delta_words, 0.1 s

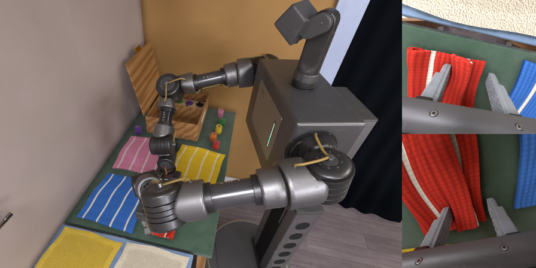R -95 947 690, 0 100 0, -98 0 22, 55. L -139 946 505, 0 100 0, -98 0 21, 56. Base. Camera 969, 4 65 76, 100 -6 0

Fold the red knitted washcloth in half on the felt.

R left 16 away 4 tipaway 0 close 1 L left 15 down 1 away 3 tipaway 0 close 1 B500500500
